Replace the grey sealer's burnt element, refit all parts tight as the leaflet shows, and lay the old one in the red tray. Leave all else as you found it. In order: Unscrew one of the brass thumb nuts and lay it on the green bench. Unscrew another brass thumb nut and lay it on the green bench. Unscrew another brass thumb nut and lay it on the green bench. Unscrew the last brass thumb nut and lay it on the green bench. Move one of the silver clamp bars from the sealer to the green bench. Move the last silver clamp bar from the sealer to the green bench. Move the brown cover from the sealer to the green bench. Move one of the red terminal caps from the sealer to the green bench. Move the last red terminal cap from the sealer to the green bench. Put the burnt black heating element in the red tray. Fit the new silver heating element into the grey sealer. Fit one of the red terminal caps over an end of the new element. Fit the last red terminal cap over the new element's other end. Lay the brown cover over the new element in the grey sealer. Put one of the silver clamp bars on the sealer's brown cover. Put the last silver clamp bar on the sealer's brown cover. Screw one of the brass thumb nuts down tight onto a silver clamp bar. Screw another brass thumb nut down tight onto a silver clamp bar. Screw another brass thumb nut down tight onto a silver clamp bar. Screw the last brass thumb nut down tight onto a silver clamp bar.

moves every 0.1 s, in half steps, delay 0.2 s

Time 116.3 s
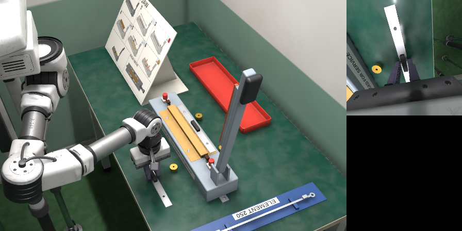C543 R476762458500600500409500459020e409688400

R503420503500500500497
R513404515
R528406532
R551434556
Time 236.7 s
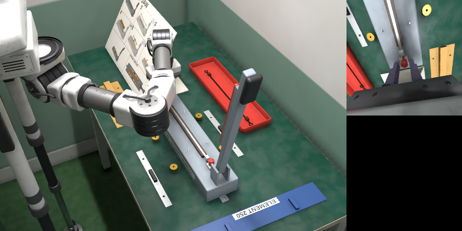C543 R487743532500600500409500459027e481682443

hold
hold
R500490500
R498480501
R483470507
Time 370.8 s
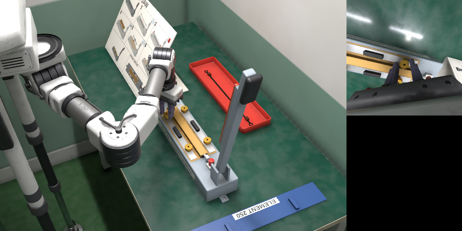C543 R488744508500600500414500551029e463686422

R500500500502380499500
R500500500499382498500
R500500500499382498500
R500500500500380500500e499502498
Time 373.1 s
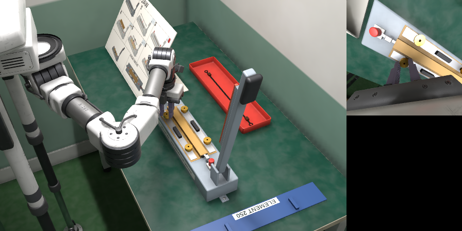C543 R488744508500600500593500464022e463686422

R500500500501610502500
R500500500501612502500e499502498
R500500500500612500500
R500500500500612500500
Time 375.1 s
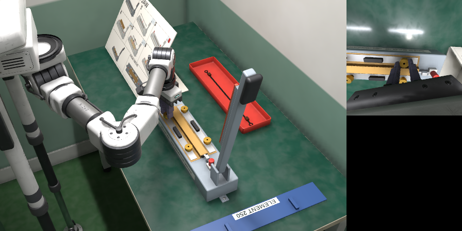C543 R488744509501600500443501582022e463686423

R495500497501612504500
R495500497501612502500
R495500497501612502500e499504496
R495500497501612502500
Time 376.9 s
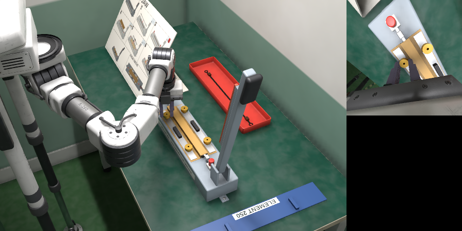C543 R488744508501600499600499504022e463685422

R500500500500510500500
hold
hold
hold
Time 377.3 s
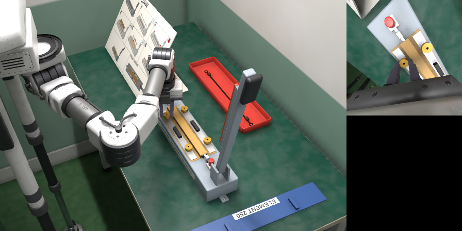C543 R488744508501600499600499501022e463685422

hold
R500500500500504500510
hold
hold
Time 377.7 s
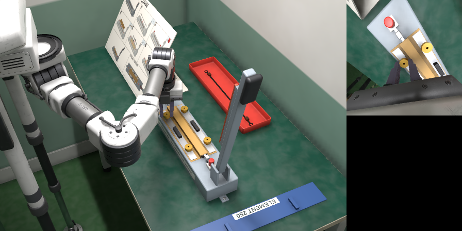C543 R488744508500600499600500500029e463685422

hold
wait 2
R500488500
R499470498500498500500
R496444493500492500500
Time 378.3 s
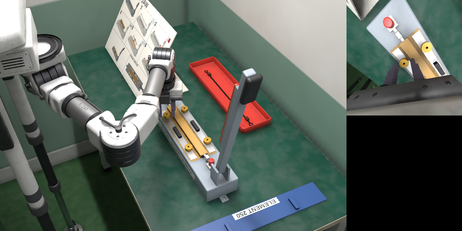C543 R488744508501600499600499498032e463685422

R489424482500486500528
R476414461502482499500
R464416439501480502500e428456452
R460428430501480502500e411448448
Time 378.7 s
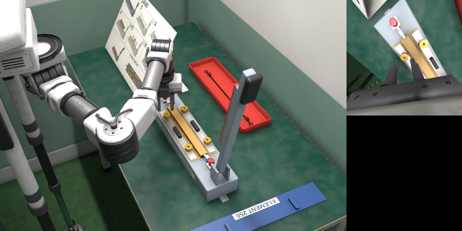C543 R487734507501600499600499503032e461680421

R461442434500482500500
R472460452500488500500
R483476469501492502500e455482481
R492490486
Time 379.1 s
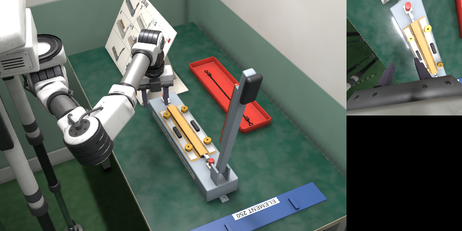C543 R479720494501600500599499517059e445671412

hold
R500500500
hold
hold
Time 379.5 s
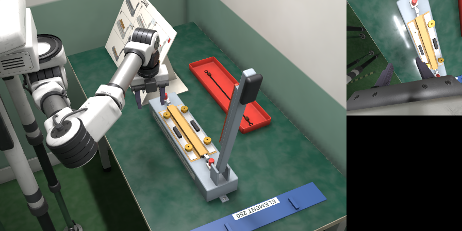C543 R477716490500600500598500520060e439669409

hold
hold
hold
hold
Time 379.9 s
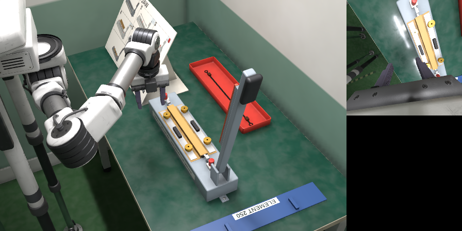C543 R477716490500600500598500520060e439669409

hold
hold
hold
hold
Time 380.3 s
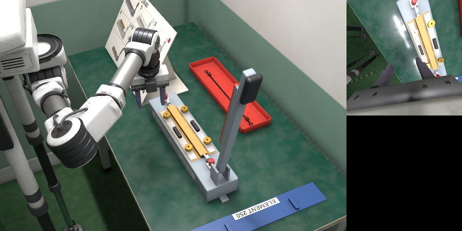C543 R477716490500600500598500520060e439669409

done
